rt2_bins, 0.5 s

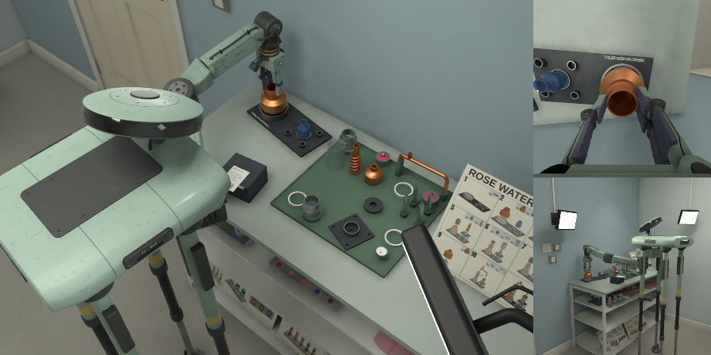R 755 312 125, 0 0 -100, 0 100 0, 46. Base. Camera -257 -909 1442, 41 53 -75, 74 -67 -7

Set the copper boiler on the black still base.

0 128 128 123 128 128 128 178 128 128 128
